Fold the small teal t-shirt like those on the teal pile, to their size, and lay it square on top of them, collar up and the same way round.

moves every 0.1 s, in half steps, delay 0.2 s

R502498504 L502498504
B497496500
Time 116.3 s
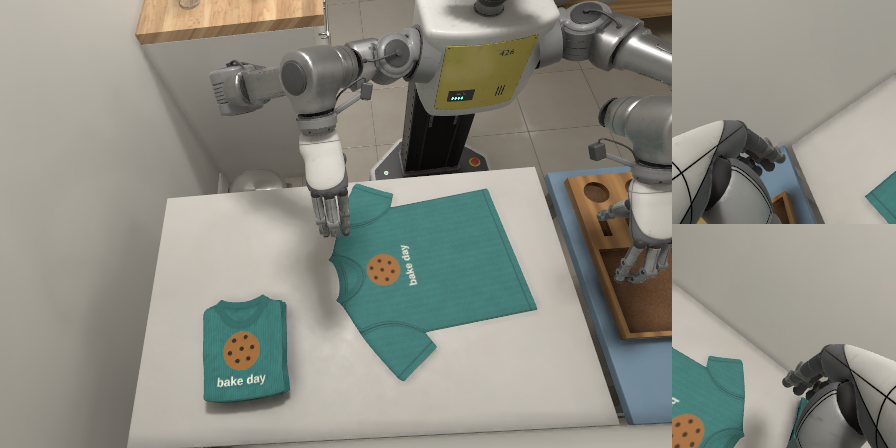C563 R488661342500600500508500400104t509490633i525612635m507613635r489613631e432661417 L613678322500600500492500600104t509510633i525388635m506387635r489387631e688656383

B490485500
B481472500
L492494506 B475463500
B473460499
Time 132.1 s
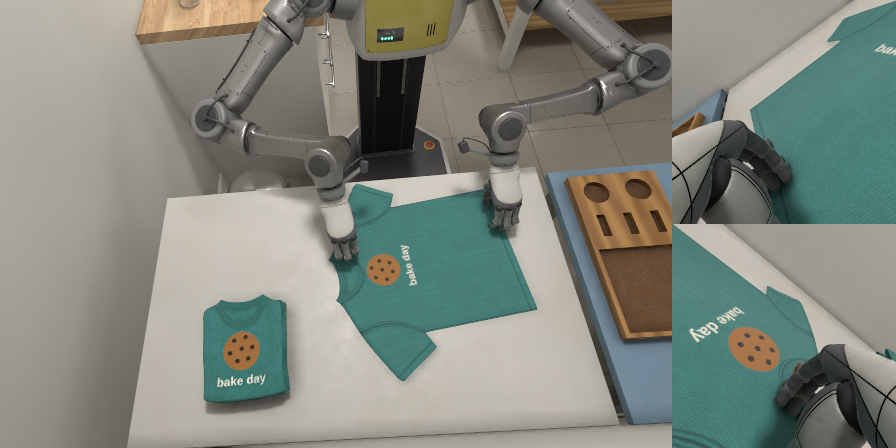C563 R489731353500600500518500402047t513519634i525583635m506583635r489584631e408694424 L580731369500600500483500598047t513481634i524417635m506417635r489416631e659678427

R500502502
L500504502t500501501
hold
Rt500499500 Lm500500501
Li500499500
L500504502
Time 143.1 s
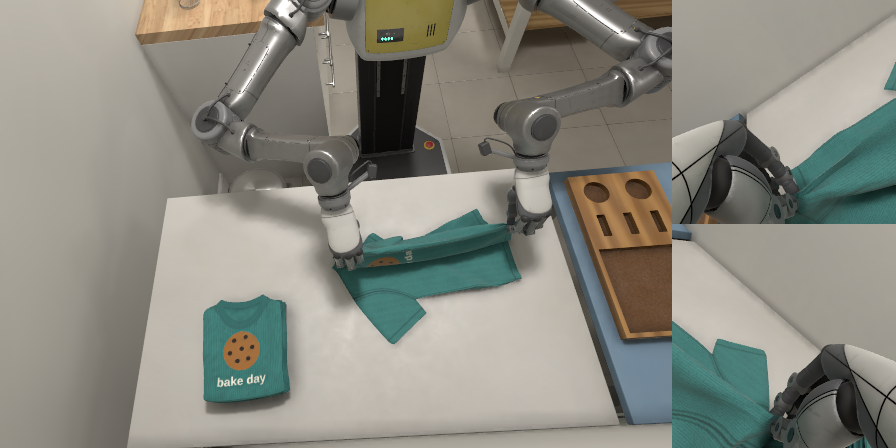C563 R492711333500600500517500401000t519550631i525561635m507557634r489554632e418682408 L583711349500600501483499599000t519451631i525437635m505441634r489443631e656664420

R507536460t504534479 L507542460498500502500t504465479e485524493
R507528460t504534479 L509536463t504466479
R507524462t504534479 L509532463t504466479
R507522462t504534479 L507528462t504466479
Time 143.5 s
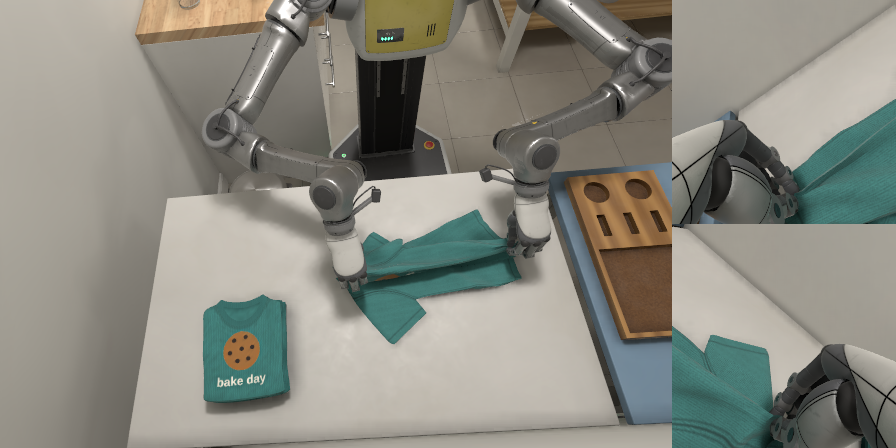C563 R494719323500600500517501401000t519550631i525561635m507557634r489554632e423685406 L585721340500600501483499599000t519450632i525436635m505440634r489443631e653668418

R507518462t504534479 L507524462t504466479
R507512468t504534479 L505518468t504466479
R504508476t504534479 L506512474t504466479
R503504484t504534479 L503506484t504466479
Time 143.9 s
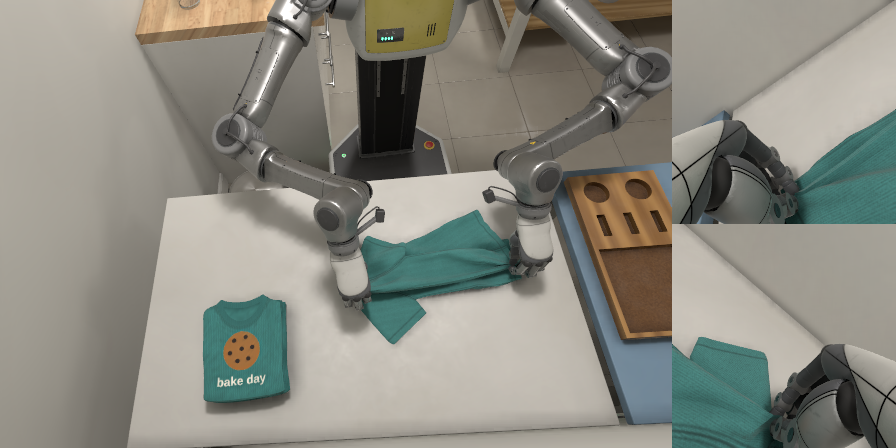C563 R495724315500600500517500401000t519550631i525561635m507557634r489554632e428686403 L587727331500600501483499599000t519450632i525436635m505440634r489443631e650672416

R503502490t504534479 L501502492t504466479
Rt504534479 L500500496t504466479
Rt504534479 Lt504466479
Rt504534479 Lt504466479
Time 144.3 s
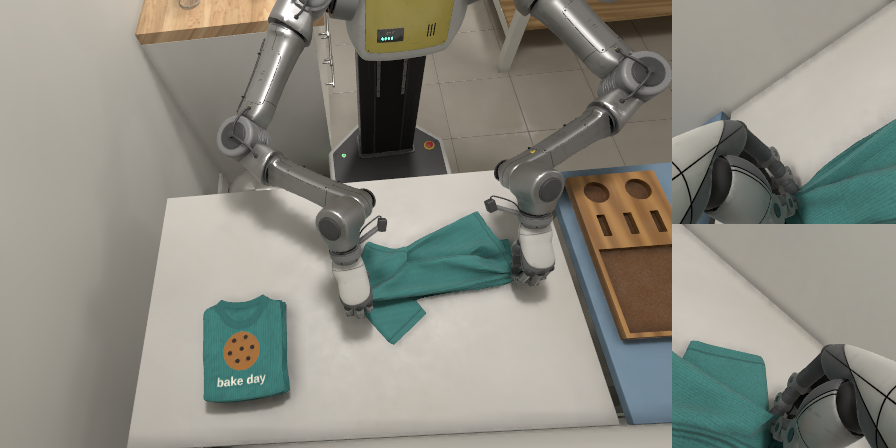C563 R496725312500600500517500401000t519550631i525561635m507557634r489554632e431686402 L587728328500600500483500599000t519450632i525436635m505440634r489443631e648672415

Rt504534479 Lt504466479
Rt504534479 Lt504466479
Rt504534479 Lt504466479
Rt504534479 Lt504466479
Rt504534479 Lt504466479
Rt504534479 Lt504466479
Rt504534479 Lt504466479
Rt504534479 Lt504466479
Rt504534479 Lt504466479
Rt504534479 Lt504466479
Rt504534479 Lt504466479
Rt504534479 Lt504466479
Rt504534479 Lt504466479
Rt504534479 Lt504466479
Rt504534479 Lt504466479
Rt504534479 Lt504466479
Rt504534479 Lt504466479
Rt504534479 Lt504466479
Rt504534479 Lt504466479
Rt504534479 Lt504466479
Rt504534479 Lt504466479
Rt504534479 Lt504466479
Rt504534479 Lt504466479
Rt504534479 Lt504466479
Rt504534479 Lt504466479
Rt504534479 Lt504466479
Rt504534479 Lt504466479
Rt504534479 Lt504466479
Rt504534479 Lt504466479
Rt504534479 Lt504466479
Rt504534479 Lt504466479
Rt504534479 Lt504466479
Rt504534479 Lt504466479
Rt504534479 Lt504466479
Rt504534479 Lt504466479
Rt504534479 Lt504466479
Rt504534479 Lt504466479
Rt504534479 Lt502475486i497520492m501507497r500497500
Rt504534479 Lt499497497i498507497m501498499r500492500
Rt504534479 Lt497515502i499496500m501491501r500491500
Rt504534479 Lt497518503i499494500m500491501r500490500
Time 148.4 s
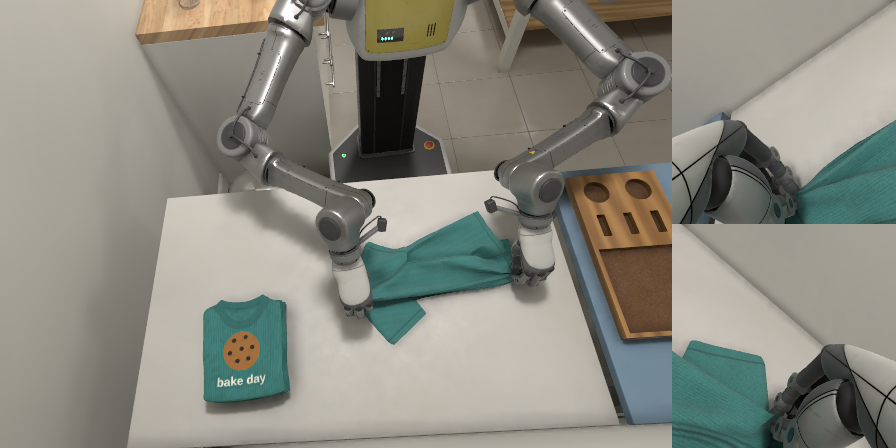C563 R496725312500600500517500401000t519550631i525561635m507557634r489554632e430687402 L587728328500600500483500599000t519450632i526436635m506440634r489441631e648672415

Rt504534479 Lt497518503i500492501m500493501
Rt504534479 Lt499507501i500497500
Rt504534479 Lt500501500m500499500
Rt504534479 Lt500499500i500499500m500499500r500499500
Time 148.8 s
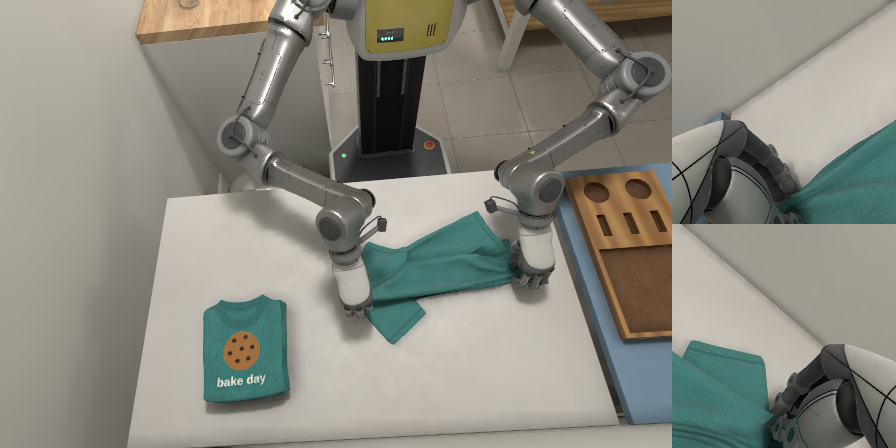C563 R496725312500600500517500401000t519550631i525561635m507557634r489554632e430687402 L587728328500600500483500599024t515470634i524430635m506430635r489430631e648672415

Rt504534479 L500492502t499504500i500495500m500496500r500495500
Rt504534479 L500488502t499507500i500492500m500493500r500492500
Rt504534479 L500490502t499508500i500492500m500492500r500492500
Rt504534479 L500494502m500495500
Rt504534479
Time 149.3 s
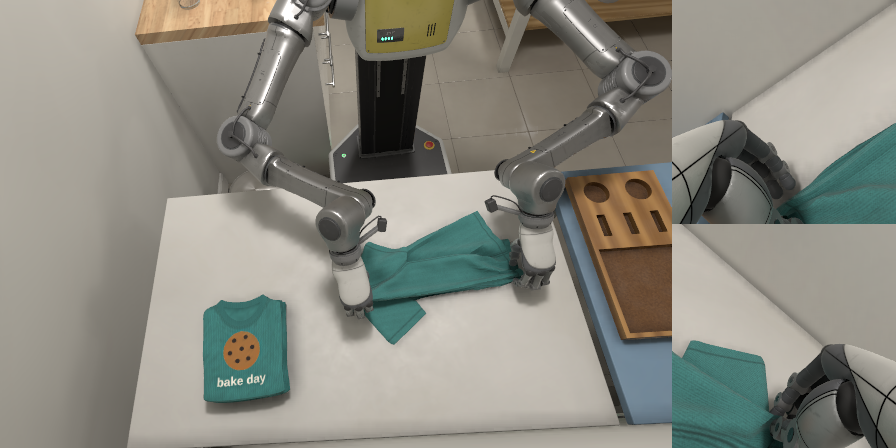C563 R496725312500600500517500401000t519550631i525561635m507557634r489554632e430687402 L587727328500600500483500599034t515474634i524424635m506424635r489423631e648672415

Rt504534479
Rt504534479
Rt504534479 L500490504
Rt504534479 L497482508
Rt504534479 L495476512
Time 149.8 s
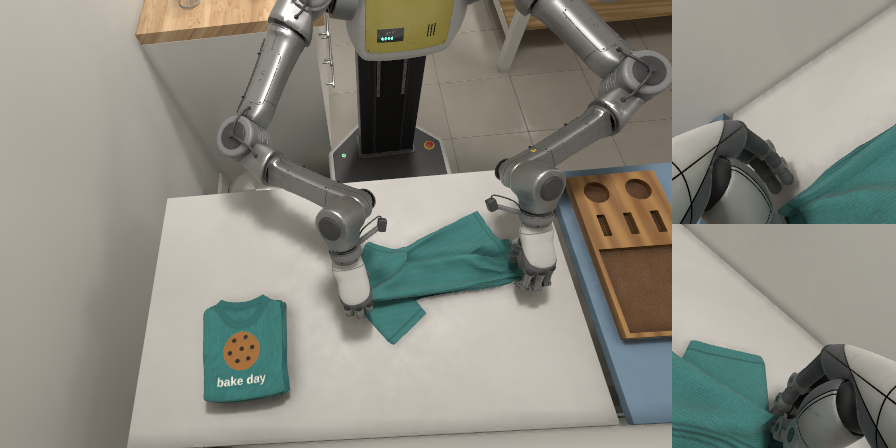C563 R496725312500600500517500401000t519550631i525561635m507557634r489554632e430687402 L587727328500600500483500599041t514477634i524421635m506421635r489420631e649671415

Rt504534479 L493476517
Rt504534479 L486484527e502490498
Rt504534479 L481494535500498498500
Rt504534479 L481502537500496498500
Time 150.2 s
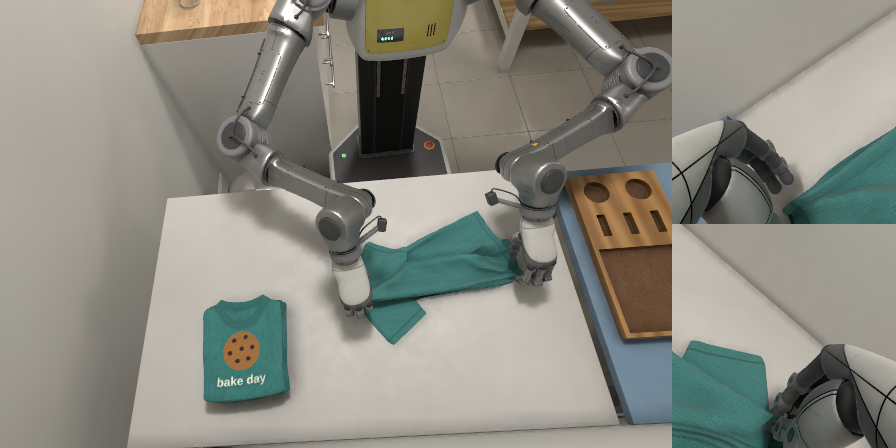C563 R496725312500600500517500401000t519550631i525561635m507557634r489554632e430687402 L586722331500600500483500598041t514478634i524421635m506421635r489420631e650669416

Rt504534479 L481506535
Rt504534479 L484506527500498500500
Rt504534479 L488504519
Rt504534479 L495502512
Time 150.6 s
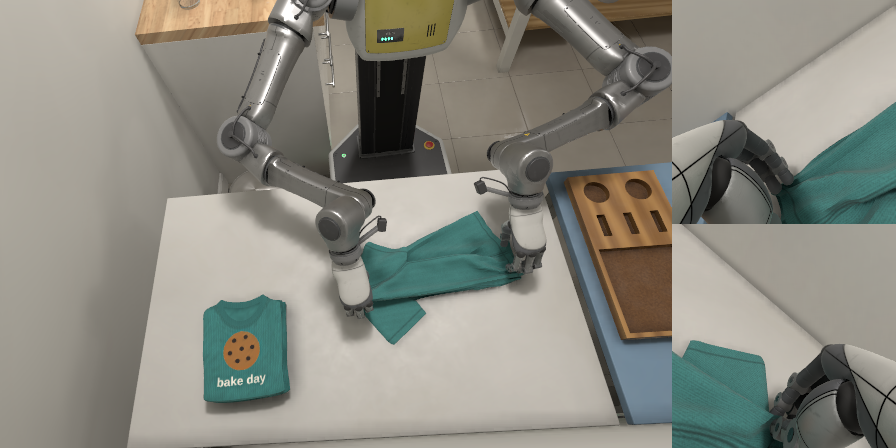C563 R496725312500600500517500401000t519550631i525561635m507557634r489554632e430687402 L582723338501600500481501598041t514478634i524421635m506421635r489420631e650671416

Rt504534479
Rt504534479 L500498502
Rt504534479
Rt504534479
Rt504534479
Rt504534479 L500506502
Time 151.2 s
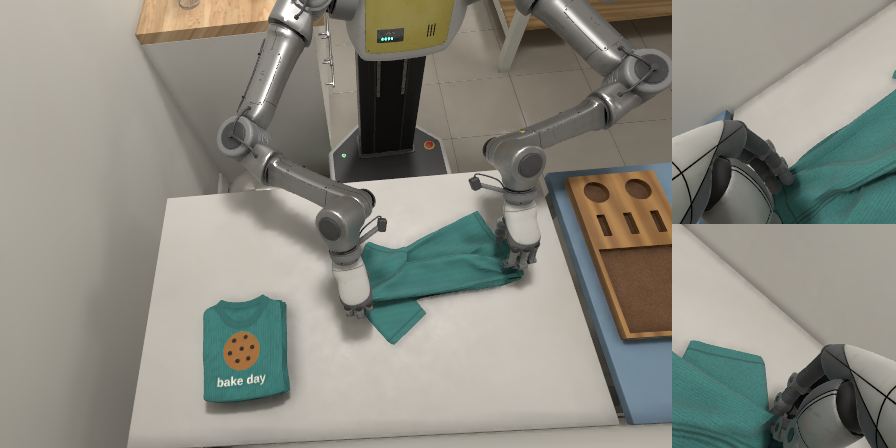C563 R496725312500600500517500401000t519550631i525561635m507557634r489554632e430687402 L581724340501600500480500598041t514478634i524421635m506421635r489420631e650671416

Rt504534479 L498512502
Rt504534479 L498516504
Rt504534479 L498516504500498502500
Rt504534479 L498516504
Rt504534479 L498516502
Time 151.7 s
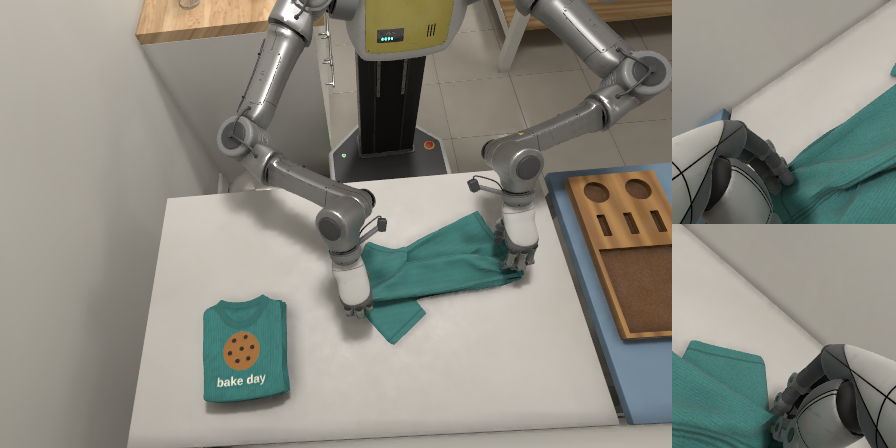C563 R496725312500600500517500401000t519550631i525561635m507557634r489554632e430687402 L580726340501600500480500598041t514478634i524421635m506421635r489420631e649673416

Rt504534479 L500510502
Rt504534479
Rt504534479
Rt504534479
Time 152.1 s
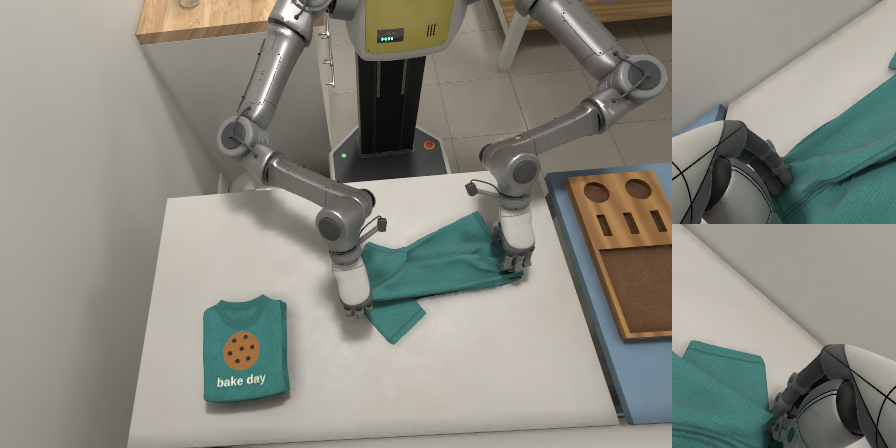C563 R496725312500600500517500401000t519550631i525561635m507557634r489554632e430687402 L580729340500600500480500598041t514478634i524421635m506421635r489420631e649675417

Rt504534479
Rt504534479
Rt504534479 L500500502
Rt504534479
Rt504534479 L500500502
Rt504534479 L500500502
Rt504534479 L500502502
Rt504534479
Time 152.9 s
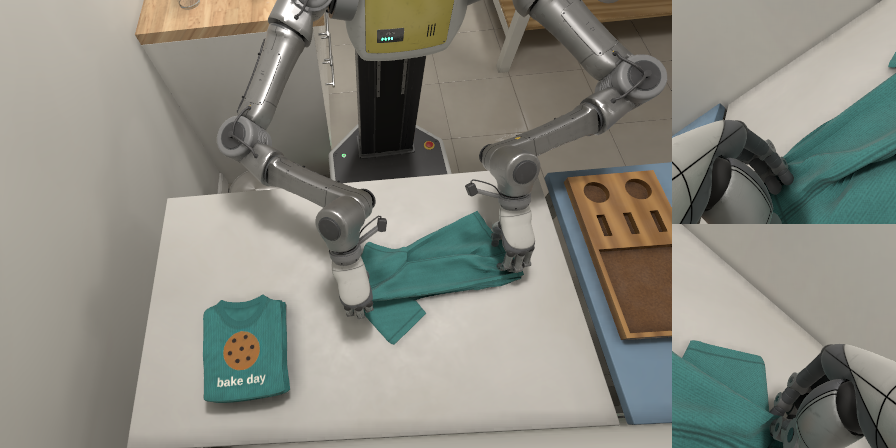C563 R496725312500600500517500401000t519550631i525561635m507557634r489554632e430687402 L580730340500600500480500598041t514478634i524421635m506421635r489420631e649676417

Rt504534479
Rt504534479 L500500502
Rt504534479
Rt504534479 L500502502
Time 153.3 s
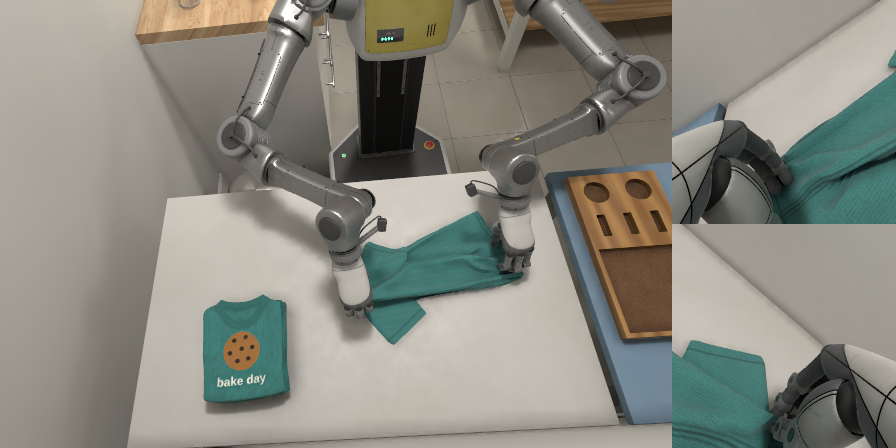C563 R496725312500600500517500401000t519550631i525561635m507557634r489554632e430687402 L580730340500600500480500598041t514478634i524421635m506421635r489420631e649676417

Rt504534479
Rt504534479 Lt500498500i500501500m500501500r500502500
Rt504534479 L500500502i501500500m500499500r500503500
Rt504534479 Lt501489498i500504499m500502499r500505500
Rt504534479 L500502502t502479495i499510498m500505499
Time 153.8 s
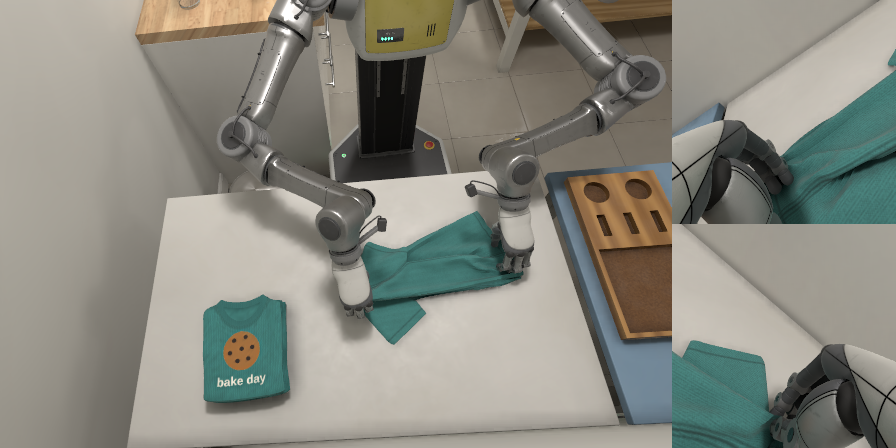C563 R496725312500600500517500401000t519550631i525561635m507557634r489554632e430687402 L580731340500600500480500598040t514477634i524421635m506421635r489421631e649676417

Rt504534479 Lt503471491i499515497m500508498
Rt504534479 Lt503467485i498520494m500512497r500502500
Rt504534479 Lt502475488i499517494m500511497r500504500
Rt504534479 Lt500484493i499514496r500505500
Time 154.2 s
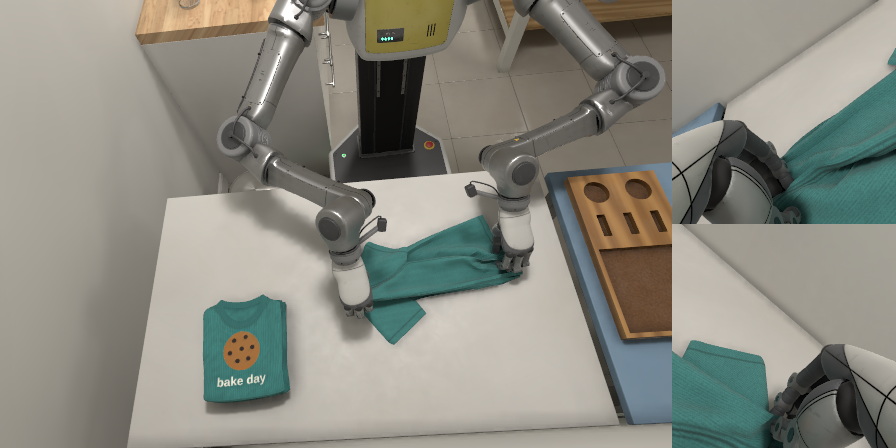C563 R496725312500600500517500401000t519550631i525561635m507557634r489554632e430687402 L580731340500600500480500598006t519453628i524433633m506428633r489426631e649676417

Rt504534479 L500500502t500488495i499513496m500505499r500504500
Rt504534479 Lt499493498i499511497m500505500r500504500
Rt504534479 Lt498499501i499507499m500503501r500504500
Rt504534479 Lt498503503i500504500m500502501
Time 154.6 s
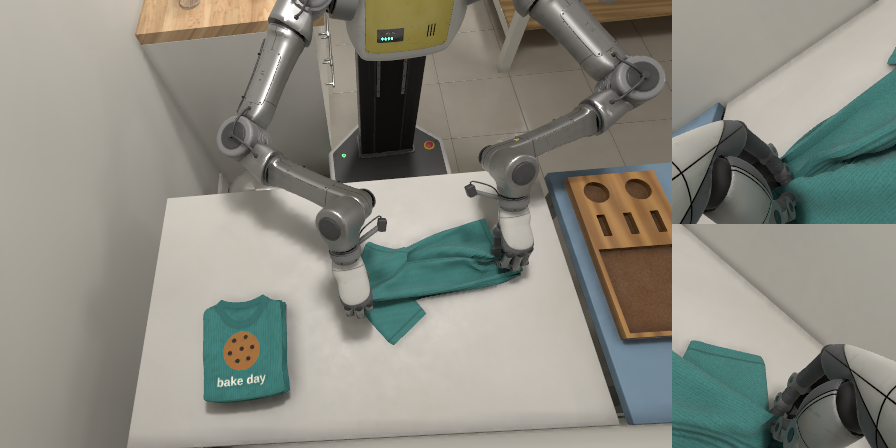C563 R496725312500600500517500401000t519550631i525561635m507557634r489554632e430687402 L580731340500600500480500598001t519449628i524433634m506432633r489431631e649677417

Rt504534479 L500502502t498504502r500502500
Rt504534479 Lt498505502i500501500
Rt504534479 Lt498511503i500497501m500499501r500499500
Rt504534479 Lt498507503m500498501r500501500
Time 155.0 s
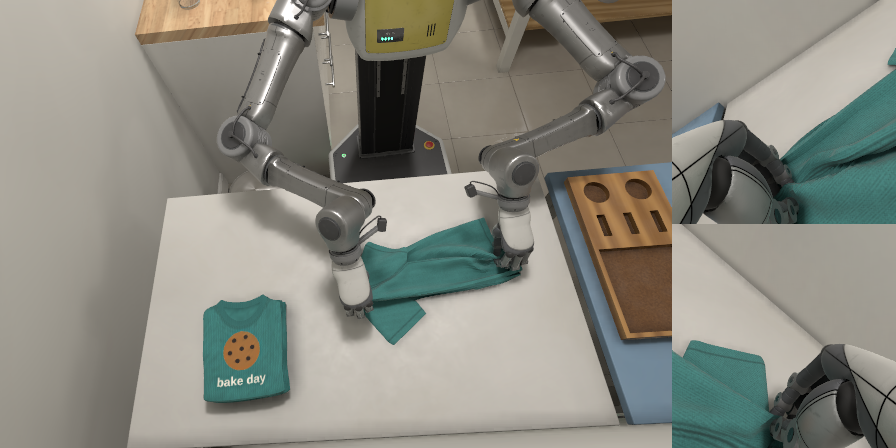C563 R496725312500600500517500401000t519550631i525561635m507557634r489554632e430687402 L580731340500600500480500598004t518454631i525435634m506434634r489435631e649677417

Rt504534479 Lt499498500i500501500m500500501r500502500
Rt504534479 Lt501488496i500505498m500502499
R500498500t504534479 Lt501483493i499509497m500505498r500502500
Rt504534479 Lt502475488i498514495m500508497
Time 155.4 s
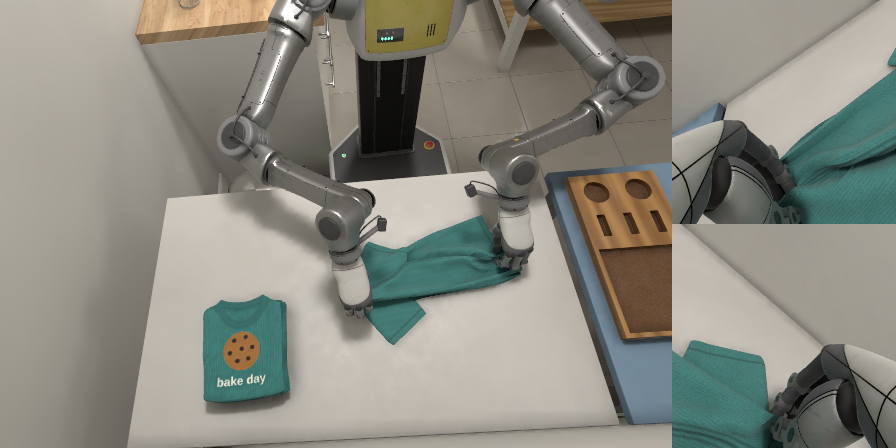C563 R496725312500600500517500401000t519550631i525561635m507557634r489554632e430687402 L580731340500600500480500598008t517459633i524435634m506434635r489436631e649677417

Rt504534479 Lt503471485i498518493m500509497
Rt504534479 Lt503471484
Rt504534479 Lt504469482i497520491m499510496r500502500
Rt504534479 L500502502t504467481i496521491m499511496
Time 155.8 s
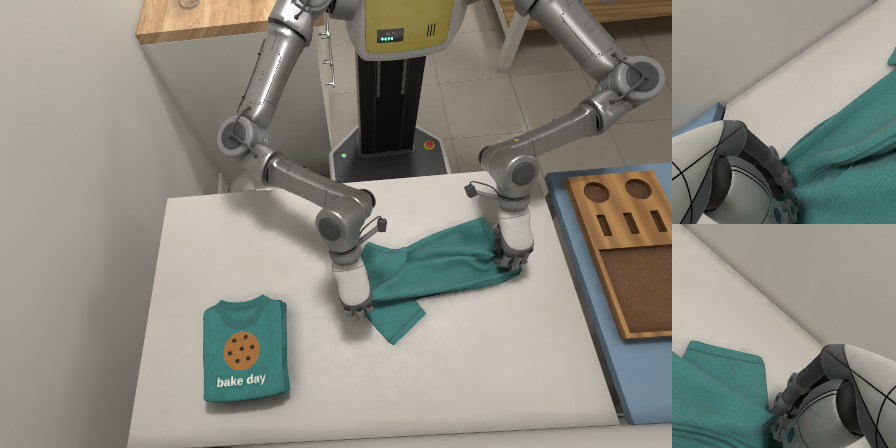C563 R496725312500600500517500401000t519550631i525561635m507557634r489554632e431687402 L580731340500600500480500598000t518453631i525437634m507436634r489437631e649677417

Rt504534479 Lt504467480m499512495r500502500
Rt504534479 L500504502t504466480i495522490
Rt504534479 Lt504465479m500512495r500502500
Rt504534479 L500502502t504465479i492520491
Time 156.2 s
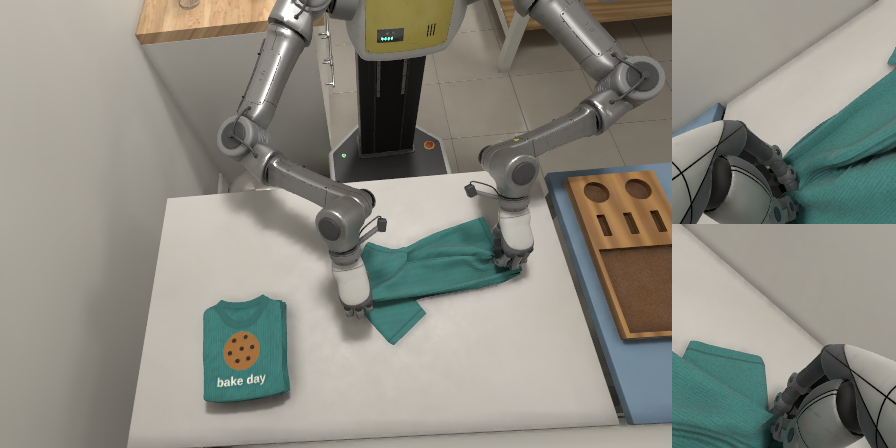C563 R496725312500600500517500401000t519550631i525561635m507557634r489554632e431687402 L580731340500600500480500598000t518453631i529439634m506436634r489439632e649677417

Rt504534479 Lt504466479m499513495
Rt504534479 Lt504466479i492521490r500501500
Rt504534479 Lt504467480i497525489
Rt504534479 Lt504467480r500501500
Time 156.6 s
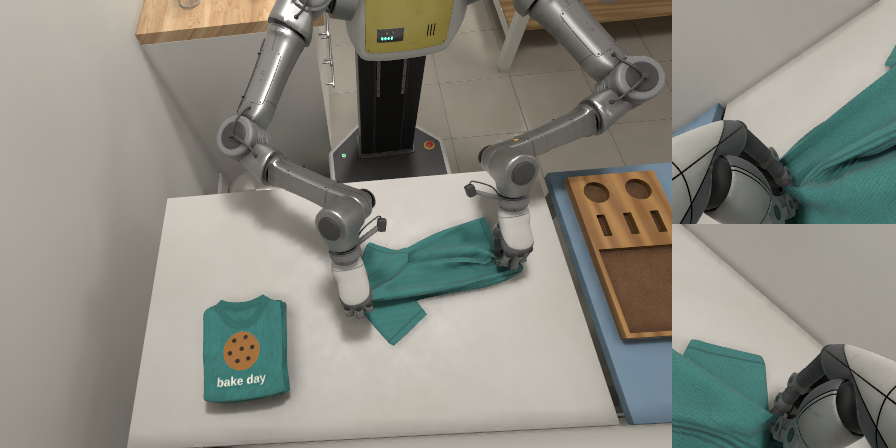C563 R496725312500600500517500401000t519550631i525561635m507557634r489554632e431687402 L579731340500600499480500598000t519450631i526437635m505439633r489441631e648677417

Rt504534479 Lt504467480i491521490m500511495r500501500
Rt504534479 Lt504467480i492522490r500501500
Rt504534479 Lt504467480i492523489r500501500
Rt504534479 Lt504467480
Rt504534479 Lt504467479m501512495
Rt504534479 Lt504467479i493525488
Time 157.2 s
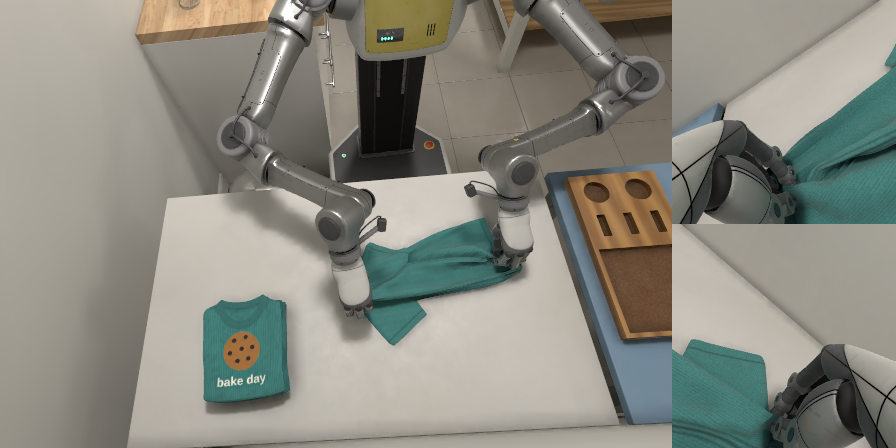C563 R496725312500600500517500401000t519550631i525561635m507557634r489554632e431687402 L579731340499600499480500598000t519449631i528437635m505439634r489443632e648677417

Rt504534479 Lt504467479
Rt504534479 Lt504467479
Rt504534479 Lt504467479
Rt504534479 Lt504467479
Rt504534479 Lt504467479
Rt504534479 Lt504467479
Rt504534479 Lt504467479
Rt504534479 Lt504467479
R500494502t504534479 L504500504t504467479
R500490502t504534479 L504492504t504467479
R500484504t504534479 L502480504t504467480
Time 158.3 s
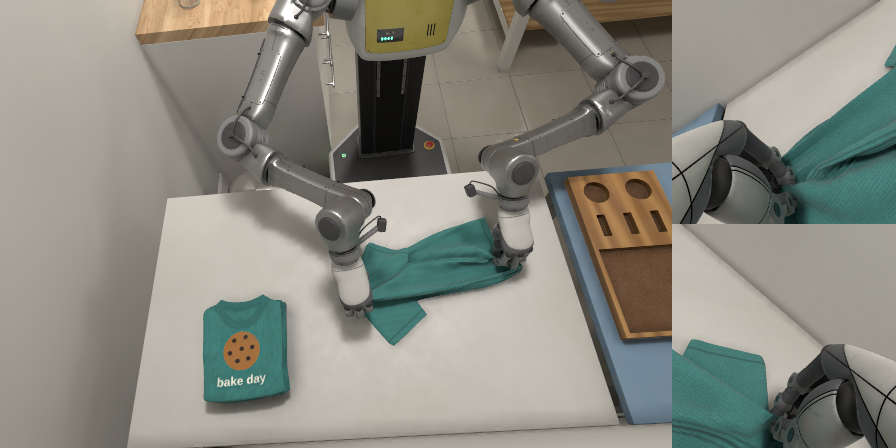C563 R496725312500600500517500401000t519550631i525561635m507557634r489554632e430686402 L580731340499600500480500598000t519449631i527437636m506439634r489443631e649677417

R498478506t504534479 L500466506t504467480
R495468508500498500500t504534479 L497452508t504467479
R495462508t504534479 L497444508t504467479i494527487r500501500
R493460507t504534479 L495438510502500498500t504467479
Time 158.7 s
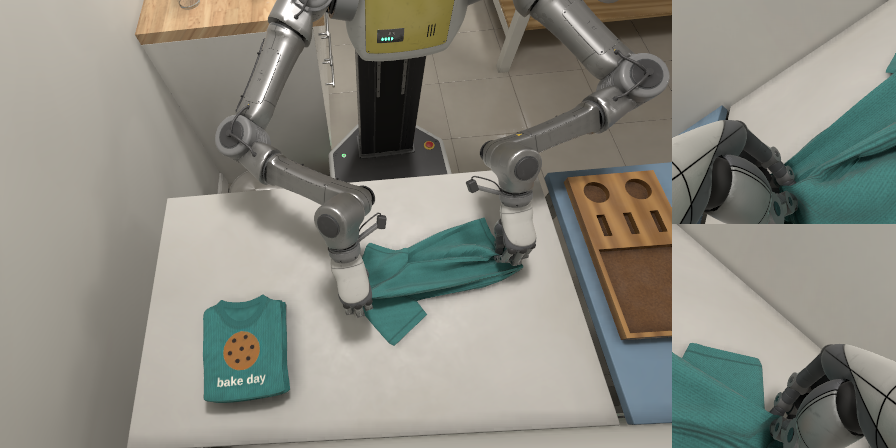C563 R495720313500600500517500402000t519550631i525561635m507557634r489554632e429685401 L580724341500600500480500598000t519448631i526436636m506439634r489443631e650673417

R493458509t504534479e490474495 L495436512502498498500t504467479e499460486
R491458511500498500500t504534479 L495434514t504467479
R491456513t504534479 L495434516t504467479
R491454513500498500500t504534479 L493436515500498500500t504467479
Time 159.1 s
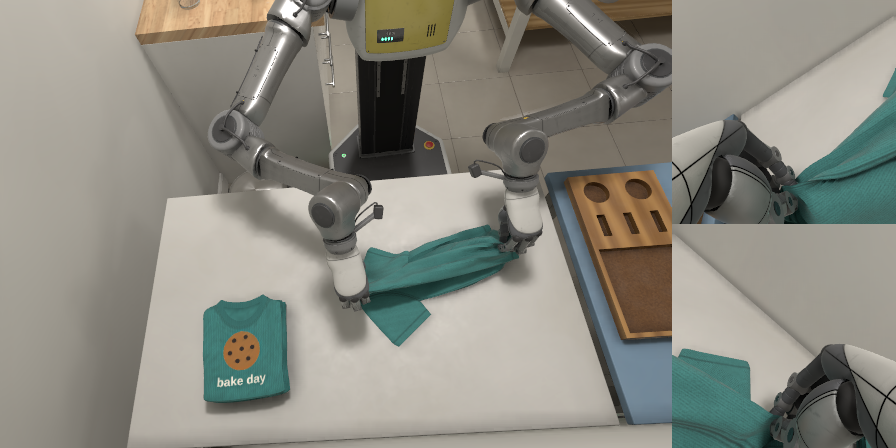C563 R494712315500600500518500402000t519550631i525561635m507557634r489554632e426680401 L579711343500600500479500598000t519448631i527436636m506439634r489444631e650665415

R491456513t504534479 L493438515t504467479
R489458513502498500500t504534479 L493440517502498500500t504467479
R489456513502496500500t504534479 L491438517t504467479
R487454515500496500500t504534479 L490438519500498498500t504467479e493462489
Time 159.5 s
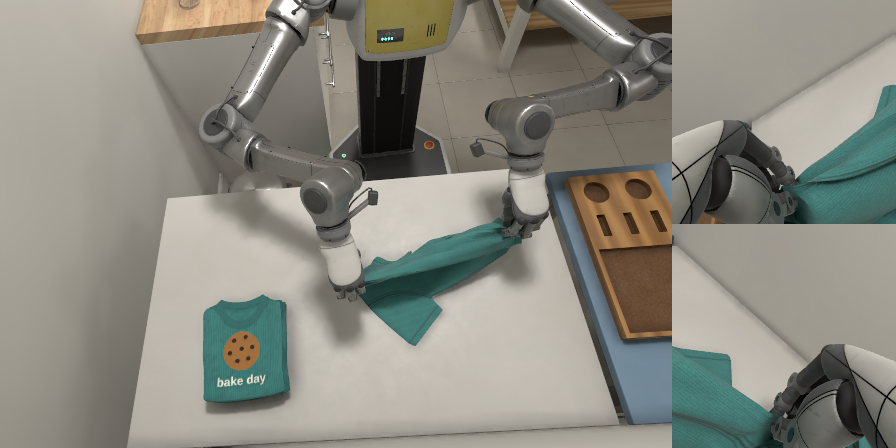C563 R492702317500600500520500402000t519550631i525561635m507557634r489554632e423675401 L577697346500600500477500597000t519448631i527437636m506439634r489444631e650659413

R487454517t504534479 L488438521500496498500t504467479e495462492
R484454519500496500500t504534479 L486440525500496500500t504467479e489466489
R484452521t504534479 L484440527t504467479
R484454523500496500500t504534479e494488500 L484440527500496500500t504467479e487462489
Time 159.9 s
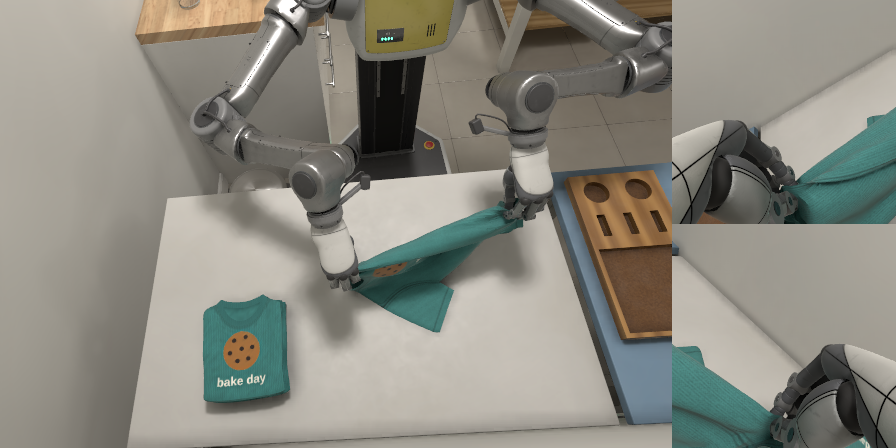C563 R489693320500600500523500403000t519550631i525561635m507557634r489554632e419670402 L574684351500600500475500597000t519448631i527437636m506439634r489444631e649651411

R482454523500494500500t504534479e483478507 L482442529502494500500t504467479e485438493
R480454522500494500500t504534479e477466508 L480440528t504467479e488416497
R480450524500494500500t504534479 L479440532500496500500t504467479e490410503
R482452527502494500500t504534479 L479442534500494500500t504467479e486414505
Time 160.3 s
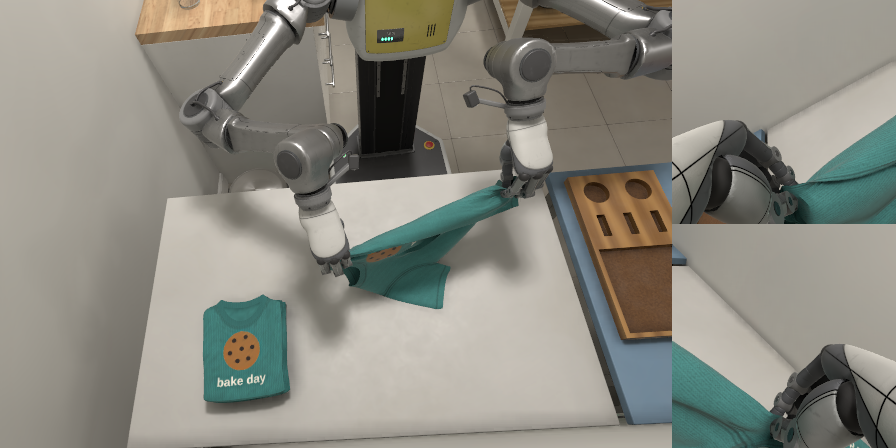C563 R485683325500600500526500404000t519550631i525561635m507557634r489554632e415664404 L570672356500600501472499596000t519448631i527437636m506439634r489444631e646637410

R482454527502494500500t504534479 L479442532t504467479e480424504
R480454526500494500500t504534479 L479444532502496500500t504467479e481426508
R480456526500494500500t504534479 L479446532500494500500t504467479e479426510
R480456526500494500500t504534479 L477446534500494500500t504467479e479428512
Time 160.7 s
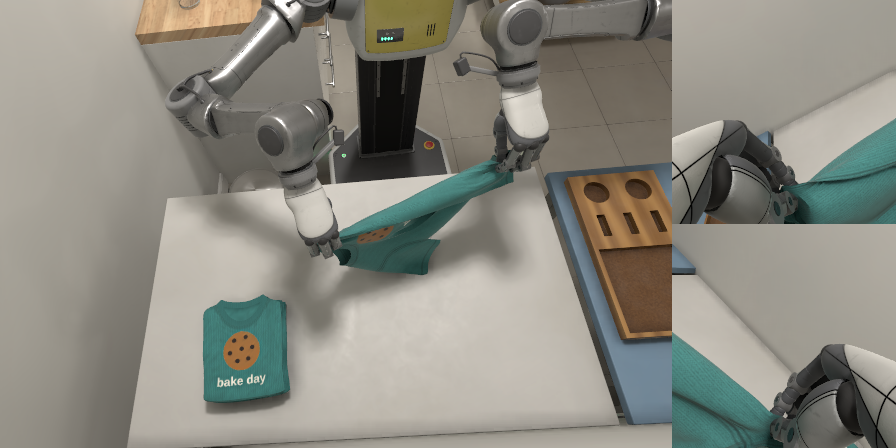C563 R480673330500600500531500405000t519550631i525561635m507557634r489554632e410659407 L565660363500600501469499595000t519448631i527437636m506439634r489444631e643619412

R482458529500494500500t504534479 L479448534500496500500t504467479e477442510
R480458528500496500500t504534479 L481450533500496500500t504467479e479442516
R480460526502496500500t504534479 L481452533502496500500t504467479e476440518
R482460527502494500500t504534479 L481452535502496500500t504467479e477446516
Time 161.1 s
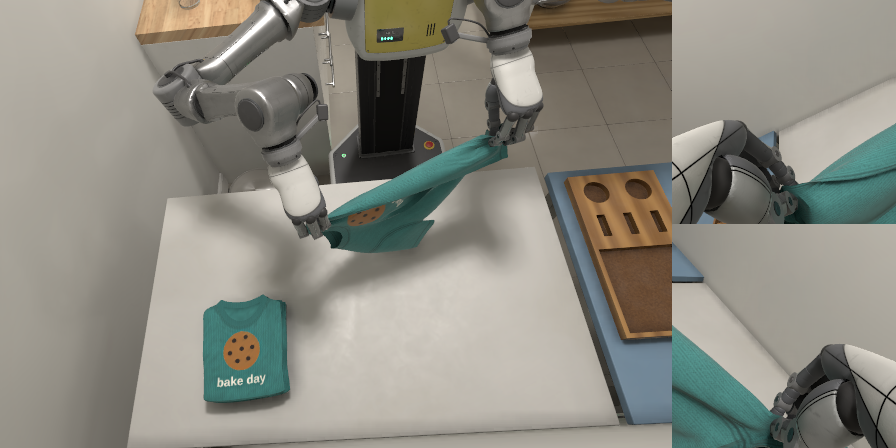C563 R476664336500600500534500406000t519550631i525561635m507557634r489554632e405653411 L560649370500600500465500594000t519448631i527437636m506439634r489444631e639604415

R482462529500494500500t504534479 L481454535500496500500t504467479e476442522
R479464530500496500500t504534479 L481456535500496500500t504467479e476446522
R479464530500496500500t504534479 L481456537500494500500t504467479e477460516
R482466529500494500500t504534479 L481458537t504467479e476460518
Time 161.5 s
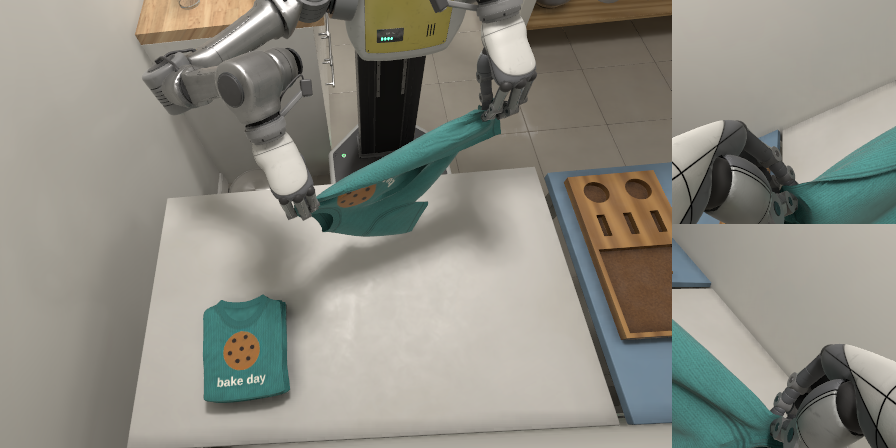C563 R471656342500600500538500407000t519550631i525560635m507557634r489554632e401649415 L556639377500600501462500593000t519448631i527437636m506439634r489444631e634591420

R482468529t504534479 L481462535500496500500t504467479e476454524
R484472525500496500500t504534479 L485468531t504467479e480460522
R486478521t504534479 L490474525500498500500t504467479
R491484515500498502500t504534479 L493482517500498500500t504467479
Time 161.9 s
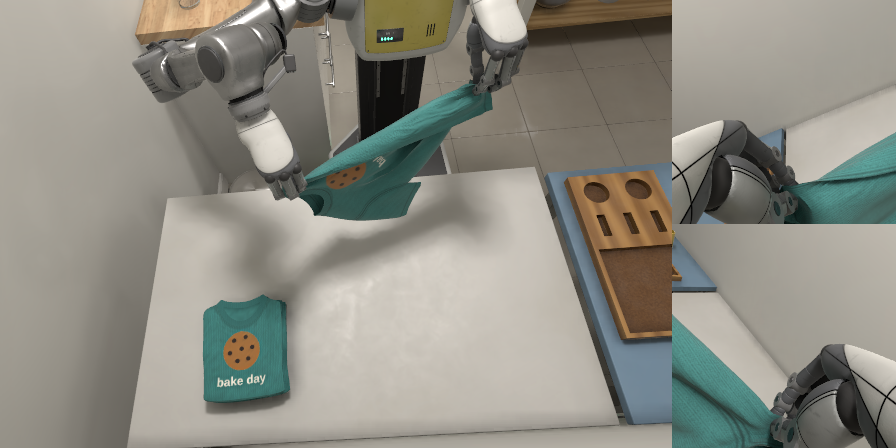C563 R467650348501600500541500409000t519550631i525560635m507557634r489554632e398645419 L551631384500600500459500591000t519448631i527437636m506439634r489444631e629582426

R495488512t504534479 L495488512t504467479
R500492506502498500500t504534479 L499492508t504467479
Rt504534479 Lt504467479
R502498502500500500500t504534479 Lt504467479
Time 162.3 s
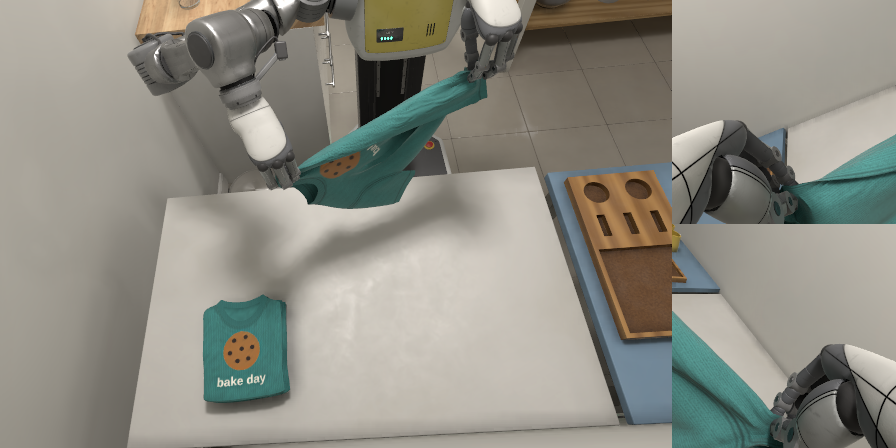C563 R465647350500600500542500409000t519550631i525560635m507557634r489554632e396643421 L549628387500600500458500591000t519448631i527437636m506439634r489444631e627579427

Rt504534479 Lt504467479
Rt504534479 Lt504467479
Rt504534479 Lt504467479
Rt504534479 Lt504467479
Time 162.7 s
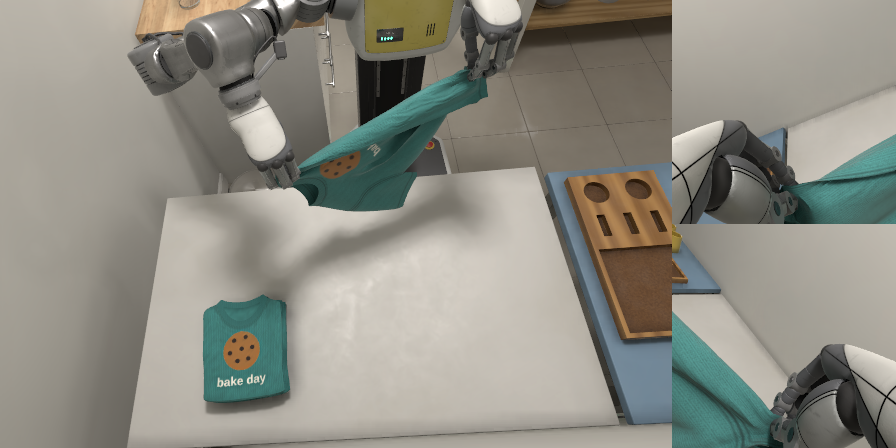C563 R465647350500600500542500409000t519550631i525560635m507557634r489554632e396643421 L550628387500600500458500591000t519448631i527437636m506439634r489444631e627579427

Rt504534479 Lt504467479
Rt504534479 Lt504467479
Rt504534479 Lt504467479
Rt504534479 Lt504467479
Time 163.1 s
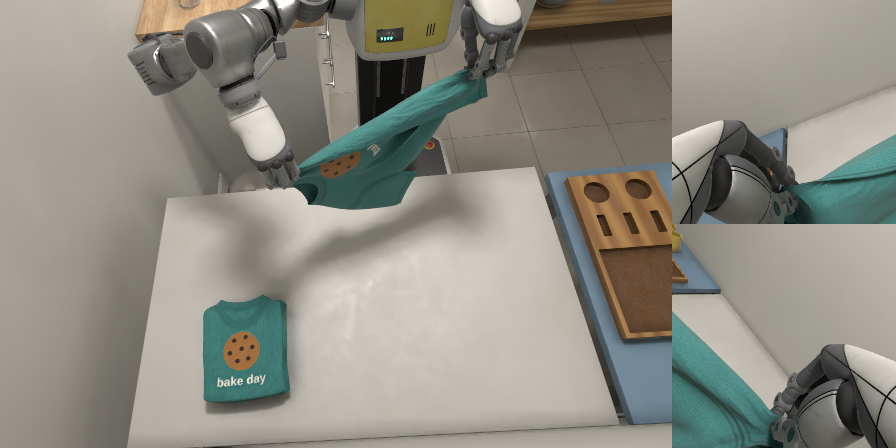C563 R465647350500600500542500409000t519550631i525560635m507557634r489554632e396643421 L550628387500600500458500591000t519448631i527437636m506439634r489444631e627579427

Rt504534479 Lt504467479
Rt504534479 Lt504467479
Rt504534479 Lt504467479
Rt504534479 Lt504467479
Rt504534479 Lt504467479
R504498498t504534479 L506502497t504467479
R509498493500502500500t504534479 L509508485t504467479
R517498483500504500500t504534479 L517516469500502500500t504467479
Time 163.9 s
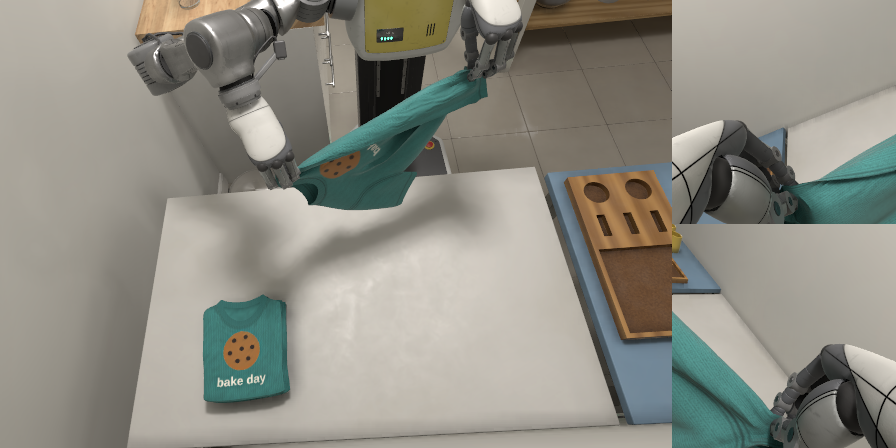C563 R465647349500600500542500409000t519550631i525560635m507557634r489554632e397643421 L550628386500600500458500591000t519448631i527437636m506439634r489444631e627580427

R524498474498506502500t504534479 L522524458500506500500t504467479
R531500464498506502500t504534479 L527532442500508502500t504467479
R538500457500508500500t504534479 L530540430500508502500t504467479
R540502453500510500500t504534479 L534546423500508500500t504467479
